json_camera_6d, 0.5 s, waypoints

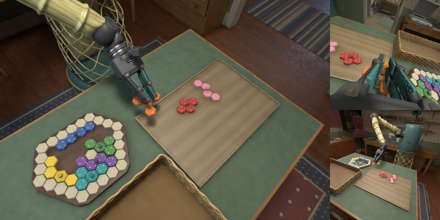R -54 -44 668, 54 83 14, -73 55 -40, 13. Camera 676, 7 -52 -85
{"arm": {"position": [-0.054, -0.044, 0.668], "rotation": [0.410, -0.116, -0.905, -0.732, 0.550, -0.403], "gripper": 0.013}}

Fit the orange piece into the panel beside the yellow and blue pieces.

{"arm": {"position": [-0.216, 0.040, 0.611], "rotation": [0.395, -0.096, -0.914, -0.765, 0.516, -0.385], "gripper": 0.008}}
